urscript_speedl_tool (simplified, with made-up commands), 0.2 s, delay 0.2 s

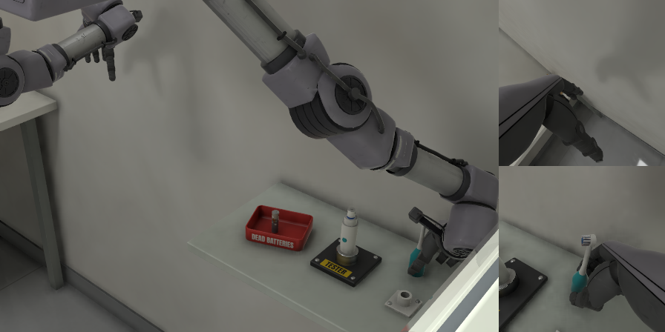R 323 790 976, -36 91 22, 52 0 85, 38, tips 15 20 124, 23 73 126, 5 73 125, -11 40 66, -27 38 59. L -337 622 1495, 2 100 4, 40 3 -92, 96, tips 15 12 123, 26 -105 124, 5 -106 125, -16 -106 122, -40 -102 103. Base. Camera 818, 0 52 86, 100 -1 0

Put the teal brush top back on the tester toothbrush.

right: speedl(in_tool([0.002, 0.001, 0.002, 0.00, 0.00, 0.00]), a=5)
right: rq_move(198)
right: set_thumb([0.000, 0.036, 0.000])
right: set_index([-0.003, -0.023, 0.000])
right: set_middle([0.000, -0.026, 0.000])
right: set_ring([0.000, 0.000, 0.000])
right: set_little([0.000, 0.000, 0.000])
left: speedl(in_tool([0.000, 0.000, 0.000, 0.00, 0.00, 0.00]), a=5)
left: rq_move(0)
left: set_thumb([0.000, 0.000, 0.000])
left: set_index([0.000, 0.000, 0.000])
left: set_middle([0.000, 0.000, 0.000])
left: set_ring([0.000, 0.000, 0.000])
left: set_little([0.000, 0.000, 0.000])
set_base([0.000, 0.000, 0.00])
